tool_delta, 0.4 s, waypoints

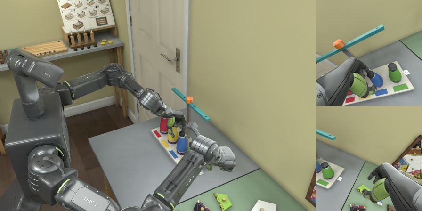R 182 782 792, -12 95 28, 91 -1 41, 19, tips 15 23 124, 15 70 125, 6 44 74, -10 40 66, -22 39 59. L 62 837 1058, 13 98 -13, -80 3 -60, 26, tips 14 -18 125, 14 -75 125, 6 -43 74, -10 -40 66, -21 -39 59. Base. Camera 978, -2 55 84, 100 3 0

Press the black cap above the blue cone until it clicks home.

R500502501500500500501t500499500i500500500m500500500r500500499l500500500 L495505524495499500499t500500500i501501501m500500500r500500500l500500500 B500500500
